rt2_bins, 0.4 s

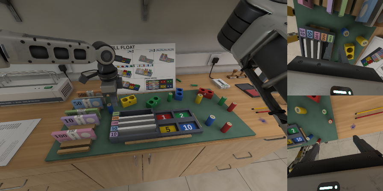R 381 -527 222, 0 0 -100, 0 -100 0, 110. L 471 70 118, 0 0 -100, 100 -1 0, 20. Base. Camera 124 -11 436, 76 -10 -65, -13 -99 0

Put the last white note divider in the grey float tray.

0 128 128 128 128 128 128 0 171 192 129 128 128 128 209 128 128 128
